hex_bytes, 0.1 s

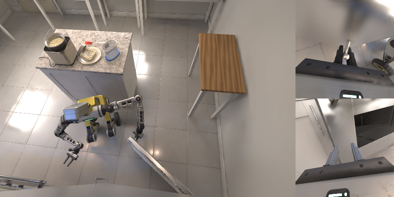R -892 1687 137, -50 0 -87, -87 0 50, 40. L -192 1747 402, -32 85 -41, -79 0 62, 12. Base. Camera 2204, -3 89 46, 100 4 0

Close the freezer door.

800800800800800800A3491E81E8BC8238427D7FEE800800800
